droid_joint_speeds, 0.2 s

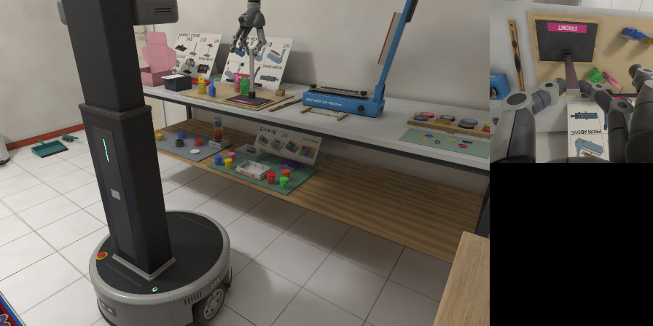R joints 23 45 15 102 -22 40 -99, 604 -82 1021, 2 7 -100, 7 99 8, 13, tips 0 -18 174, 30 95 176, 0 18 177, -30 96 176. Torso joints 961. Base. Camera -727 -964 1211, 74 52 -43, 57 -82 -2

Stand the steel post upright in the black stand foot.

[-0.02, 0.09, -0.03, 0.01, 0.01, -0.15, 0.07, 1.00, 0.000, 0.000, 0.000, 0.000, 0.000, 0.000, 0.000, 0.000, 0.000, 0.000, 0.000, 0.000, -0.001, 0.000, 0.000, 0.00]
